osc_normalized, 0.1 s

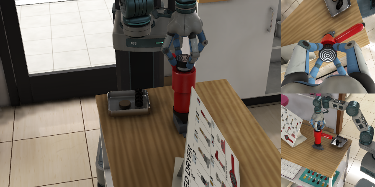R 634 160 262, 0 0 -100, -39 92 0, 51, tips 0 -35 156, 33 0 157, 0 35 157, -37 0 157. Base. Camera 1844 56 901, -84 -2 -53, -1 100 -3

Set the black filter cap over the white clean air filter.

[-0.001, -0.001, -0.027, 0.000, 0.000, 0.000, 0.56, 0.000, 0.000, 0.000, 0.000, 0.000, 0.000, 0.000, 0.000, 0.000, 0.000, 0.000, 0.000, 0.000, 0.000, 0.000]
